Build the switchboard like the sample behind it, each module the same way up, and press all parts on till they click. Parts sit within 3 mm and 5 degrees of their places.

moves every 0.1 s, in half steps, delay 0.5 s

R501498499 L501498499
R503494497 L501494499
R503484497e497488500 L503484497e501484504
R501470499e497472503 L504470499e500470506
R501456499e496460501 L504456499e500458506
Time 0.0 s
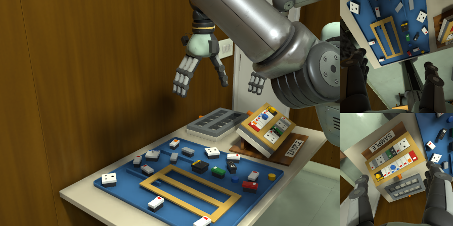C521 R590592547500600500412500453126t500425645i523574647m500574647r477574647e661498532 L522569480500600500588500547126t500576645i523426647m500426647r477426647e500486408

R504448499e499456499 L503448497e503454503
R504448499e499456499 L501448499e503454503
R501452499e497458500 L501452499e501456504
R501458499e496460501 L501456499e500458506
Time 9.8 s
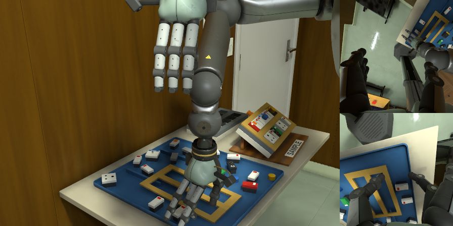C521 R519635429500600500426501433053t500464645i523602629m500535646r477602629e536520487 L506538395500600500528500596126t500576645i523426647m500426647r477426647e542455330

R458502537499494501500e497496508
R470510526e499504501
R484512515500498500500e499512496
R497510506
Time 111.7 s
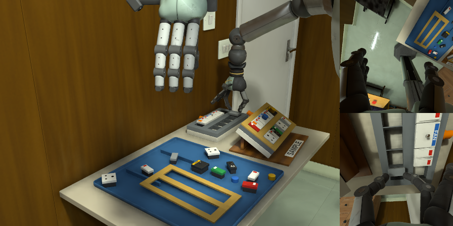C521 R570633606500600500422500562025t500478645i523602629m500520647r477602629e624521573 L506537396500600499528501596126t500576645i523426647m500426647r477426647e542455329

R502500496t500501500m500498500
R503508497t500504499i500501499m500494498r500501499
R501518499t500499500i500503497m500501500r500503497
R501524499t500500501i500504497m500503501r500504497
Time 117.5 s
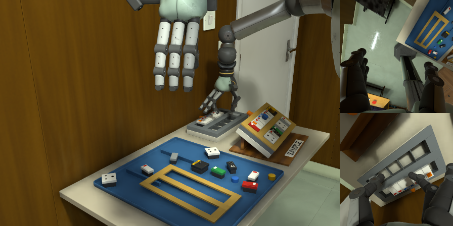C521 R555628587500600500411500455054t500463645i523602629m500535646r477603629e617520573 L506537396500600499527501596126t500576645i523426647m500426647r477426647e542455329

R469498458500432500500e462496495
R469496458500432500500e463492493
R469496458500432500500e465494492
R472498458500430500500
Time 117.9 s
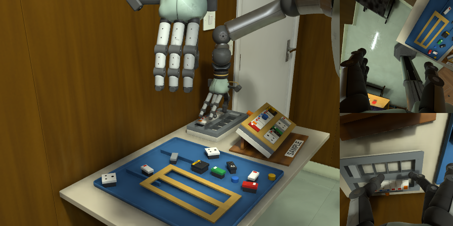C521 R548628578500600500446500416054t500463645i523602629m500535646r477603629e611520573 L506537396500600499527501596126t500576645i523426647m500426647r477426647e542455329

R469500458500430500500
R470498460500432500500
R470498460500430500500
R470498460500430500500
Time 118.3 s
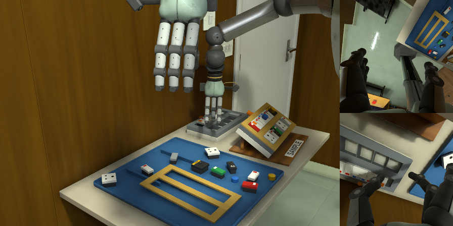C521 R541627569500600500496500400054t500463645i523602629m500535646r477603629e604519571 L506537396500600499528501596126t500576645i523426647m500426647r477426647e542454329

R469500458499430501500e459492486
R469500458499432501500e455490485
R469498458500432500500
R469500458500430500500
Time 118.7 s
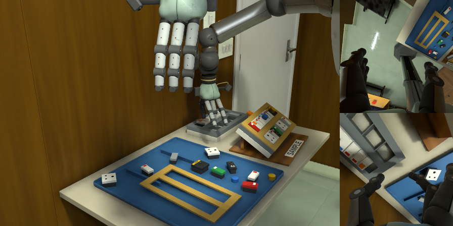C521 R534628560501600500547500412054t500463645i523602629m500535646r477603629e596519569 L506537396500600499527501596126t500576645i523426647m500426647r477426647e542454329

R470502460500430500500
R470500460501430501500
R469500458501430501500
R469502458500430500500
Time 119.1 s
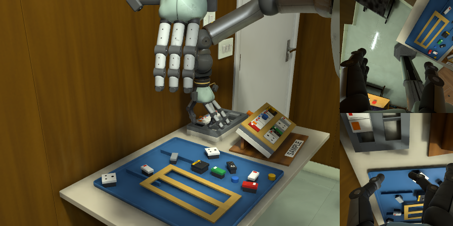C521 R527628552500600500585500448054t500463645i523602629m500535646r477603629e587518566 L506537396500600499528500596126t500576645i523426647m500426647r477426647e542455329

R470504460500430500500
R471504461500432500500e454492469
R470504460500432500500e450488465
R469504458500432500500
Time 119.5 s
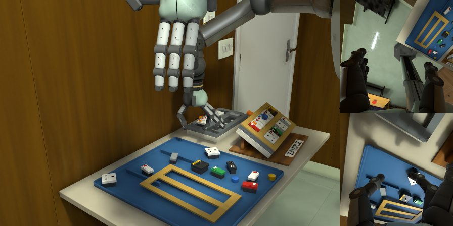C521 R520629543500600500600500499054t500463645i523602629m500535646r477603629e578517561 L506537396500600499528501596126t500576645i523426647m500426647r477426647e542455329

R470506460500432500500
R470508460499430501500
R471508461499432501500
R476510465500442500500
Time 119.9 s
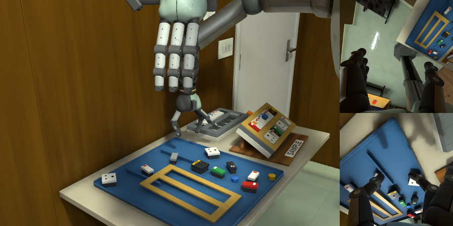C521 R513630534500600500586499551054t500463645i523602629m500535646r477603629e568515554 L506537396500600499527501596126t500576645i523426647m500426647r477426647e542455329

R480512473500452500500
R488516481500466500500e484522480
R495518489500482500500e495526489
R500514497
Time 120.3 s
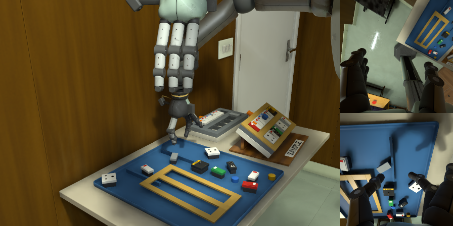C521 R506632525500600500549500587054t500463645i523602629m500535646r477603629e560514547 L506537395500600499527500596126t500576645i523426647m500426647r477426647e542455329

R501506499
R503502500
hold
hold
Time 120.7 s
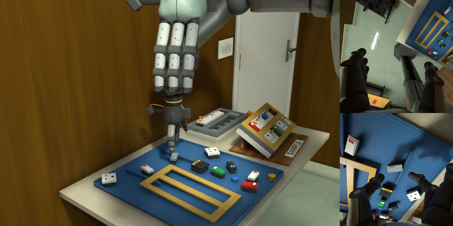C521 R501635519500600500519500598054t500463645i523602629m500535646r477603629e556517542 L506537395500600500528500596126t500576645i523426647m500426647r477426647e542455329

hold
hold
R503498503
hold
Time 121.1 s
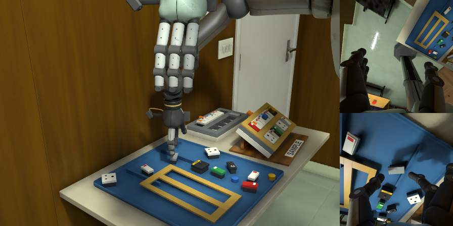C521 R501637519500600500518500598055t500463645i523602629m500535646r477603629e555518542 L506537395500600499528500596126t500576645i523426647m500426647r477426647e542455329

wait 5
R503512500
R503524497
R502530496
R500528497
R503520500
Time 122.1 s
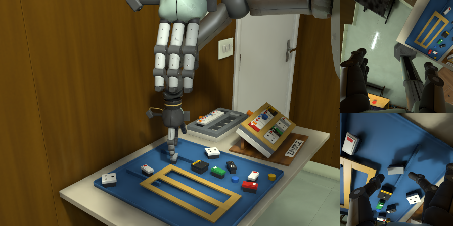C521 R501637519500600500518500598055t500463645i523602629m500535646r477603629e556518542 L506537395500600499528500596126t500576645i523426647m500426647r477426647e542455329

R503510500
R503504500
hold
hold
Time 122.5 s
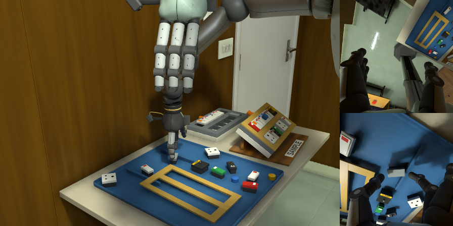C521 R501642519500600500518500598054t500463645i523602629m500535646r477603629e554522540 L506537395500600499528500596126t500576645i523426647m500426647r477426647e542455329

hold
Rt500504500m500497500
Rt500505500m500495500
Rt500505500
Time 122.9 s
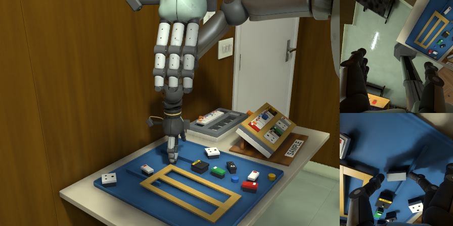C521 R501644519500600501518499598054t500463645i523602629m500535646r477603629e554523539 L506537395500600499528500596126t500576645i523426647m500426647r477426647e542455329

Rt500505500m500495500
Rt500505500m500495500
Rt500505500
Rm500496501
Rt500504499i500500501m500495499
Rt500510497i500497503m500483496r500497502
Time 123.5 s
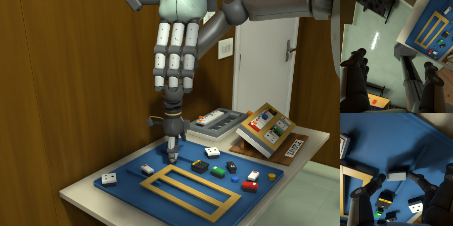C521 R501644519500600501518499598047t500467645i523602629m500532646r477603629e554523539 L506537395500600499528500596126t500576645i523426647m500426647r477426647e542455329

Rt500517495i500494505m500473491r500494505
R503492500t500519494i500494505m500471490r500494505
R501476501t500520494i500494505m500470490r500494505
R503458506499508501500i500494505m500471490r500494505
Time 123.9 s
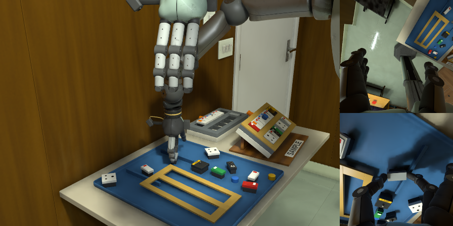C521 R501644519500600501518499598042t500471645i523602629m500531647r477603629e554523539 L506537395500600499528500596126t500576645i523426647m500426647r477426647e542455329

R511448509500520500500i500493505r500493505
R518450519500536500500i500493505r500493505
R525462526500554500500i500493504
R527474532500564500500i500494504r500496503
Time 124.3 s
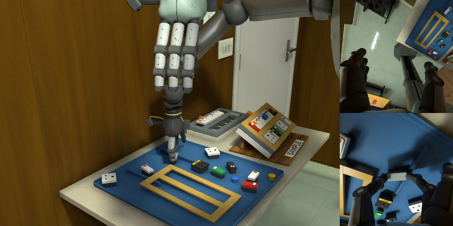C521 R501643519500600500518499598039t500472645i523597633m500528646r477597634e555522540 L506537395500600499528500596126t500576645i523426647m500426647r477426647e542455329

R529482533500566500500
R530486532500568500500i500495502r500499500
R529486533500568500500i500498501r500501499
R529488531500568500500
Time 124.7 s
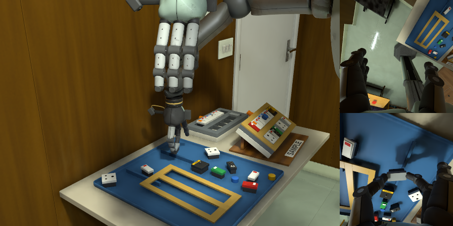C521 R503633522500600500538500592039t500472645i523590639m500528646r477590640e560517547 L506537395500600500527500596126t500576645i523426647m500426647r477426647e542455329

R530490532500566500500i500497501
R530490532500566500500
R529492533500568500500e529502519
R527492532500566500500i500497501e524500516
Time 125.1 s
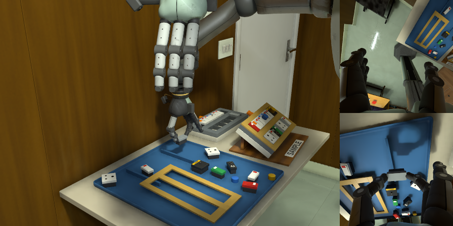C521 R509630529500600500579500562039t500472645i523583643m500528646r477586642e568518554 L506537396500600499528500596126t500576645i523426647m500426647r477426647e542455329

R527492532500568500500
R529492531500566500500
R529494531501566499500
R527494529500566500500
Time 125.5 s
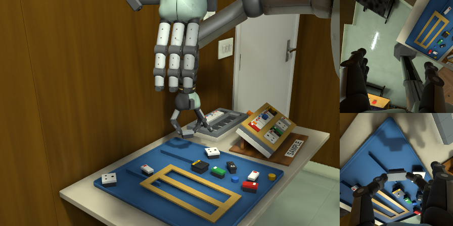C521 R515628537500600500599500516039t500472645i523580644m500528646r477584643e576519560 L506537396500600499528500596126t500576645i523426647m500426647r477426647e542455329

R529496531500566500500
R529496533500568500500
R527496532500568500500
R527496529500566500500
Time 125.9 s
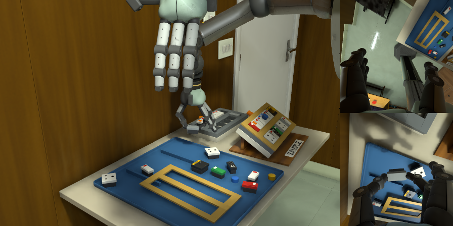C521 R521626544500600500594500465039t500472645i523578645m500528646r477584643e584520564 L506537396500600499528500596126t500576645i523426647m500426647r477426647e542455329

R529496531501566499500e524500508
R529496531501566499500e527496508
R529496531500566500500e527500508
R529498531500566500500e527504508
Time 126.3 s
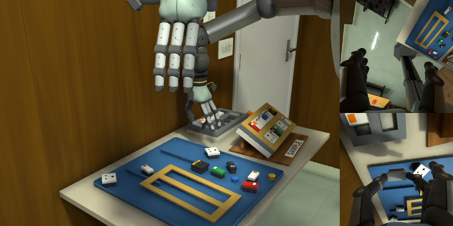C521 R527626551500600500564500423039t500472645i523578645m500528646r477584643e591521567 L506537396500600499528500596126t500576645i523426647m500426647r477426647e542455329

R529498531500568500500e525502506
R527496529500566500500
R526496530500566500500
R529500531500568500500
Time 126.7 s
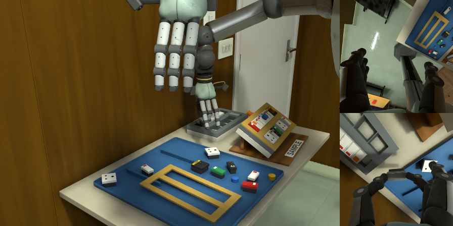C521 R532625559500600500518500402039t500472645i523578645m500528646r477584643e598521570 L506537396500600499527501596126t500576645i523426647m500426647r477426647e542455329

R529500531500568500500
R529498531501566499500
R527498529501566499500
R526500530500566500500
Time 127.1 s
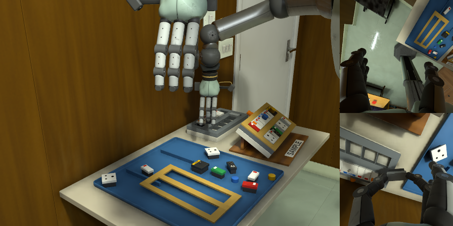C521 R538625566500600500468500405039t500472645i523578645m500528646r477584643e605521571 L506537396500600499528501596126t500576645i523426647m500426647r477426647e542455329

R529500531500568500500
R529500531501568501500
R527502529501566501500e518494502
R529502531500566500500
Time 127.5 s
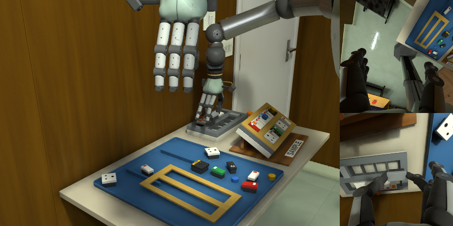C521 R544625573501600500426500433039t500472645i523578645m500528646r477584643e611522572 L506537396500600499528501596126t500576645i523426647m500426647r477426647e542455329

R526502530500566500500
R527504529500566500500
R527504529500568500500
R526506528500562500500
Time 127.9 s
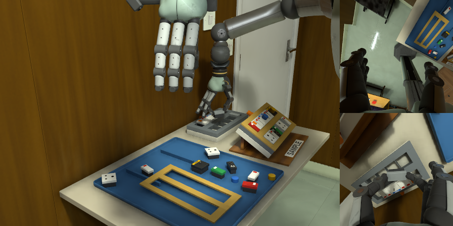C521 R550626580500600500402500479039t500472645i523578645m500528646r477584643e616522573 L506537396500600499528501596126t500576645i523426647m500426647r477426647e542455329

R522508523500550500500
R518510516501536499500
R510514507501524499500
R504512502500512500500
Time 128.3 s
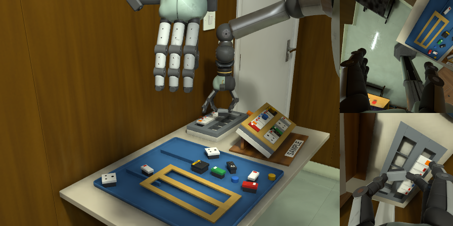C521 R556627588500600499405500530039t500472645i523578645m500528646r477584643e620522573 L506537396500600499527501596126t500576645i523426647m500426647r477426647e542455329

R501508499
hold
hold
hold
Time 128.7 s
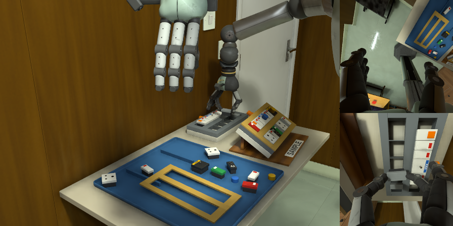C521 R560629593500600500420500561039t500472645i523578645m500528646r477584643e621523573 L506537396500600499528501596126t500576645i523426647m500426647r477426647e542455329

hold
hold
R502498496
hold
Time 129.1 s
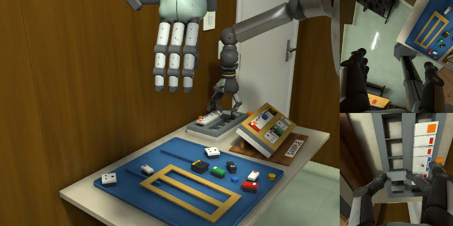C521 R560631593500600499423501563039t500472645i523578645m500528646r477584643e621523573 L506537396500600499527501596126t500576645i523426647m500426647r477426647e542455329

R502496496
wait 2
Ri500507497
Ri500511494
Ri500511494
Ri500511493
Ri500510493
Ri500510493
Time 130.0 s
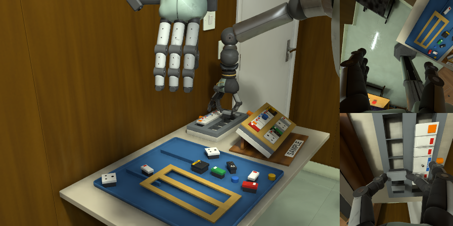C521 R560631593500600499422501563039t500472645i523579644m500528646r477584643e621523573 L506537396500600499528501596126t500576645i523426647m500426647r477426647e542455329

Ri500509493
Ri500507494
hold
hold
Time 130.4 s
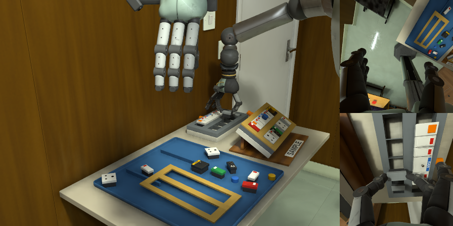C521 R560631593500600499422501563039t500472645i523593637m500528646r477584643e621523573 L506537396500600499528501596126t500576645i523426647m500426647r477426647e542455329

R500504497
R499510496501500501500
R499514496
R500514497
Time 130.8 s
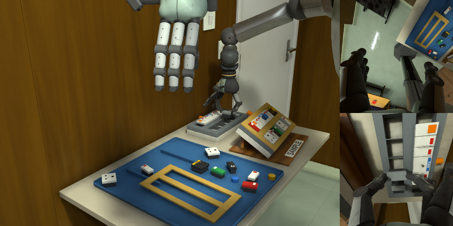C521 R560631593500600499422501563039t500472645i523602629m500528646r477584643e621523573 L506537396500600499528501596126t500576645i523426647m500426647r477426647e542455329

R501510499
R501508499
R503510497
R503512497
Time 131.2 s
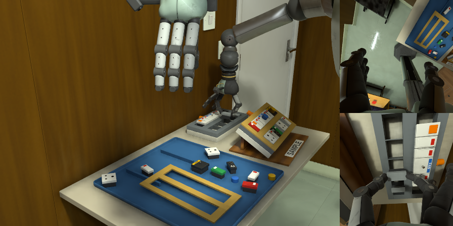C521 R559634593500600500422500563039t500472645i523603628m500528646r477584643e620524573 L506537396500600499528501596126t500576645i523426647m500426647r477426647e542455329

R501512499
R501512499
R501512499i500501500
hold
